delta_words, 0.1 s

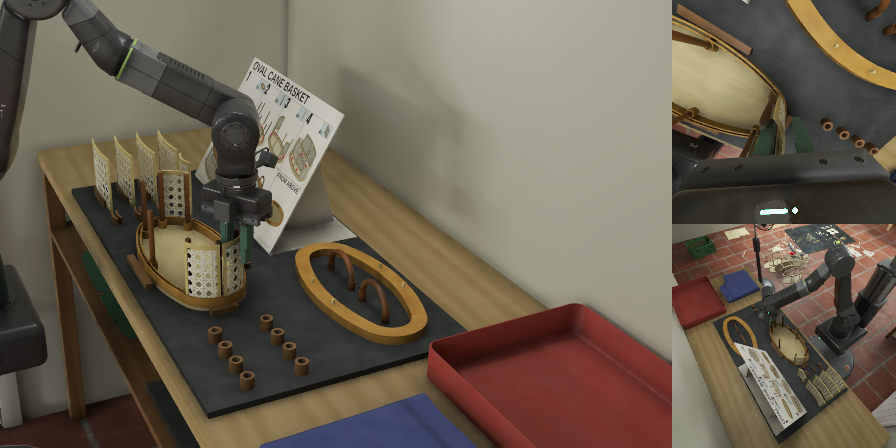R -141 716 1346, 0 100 0, 88 0 -47, 24. Base. Camera 824, 2 44 90, 100 -4 0

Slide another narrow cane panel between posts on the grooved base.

R up 2 tipaway 0 open 3 B500500500
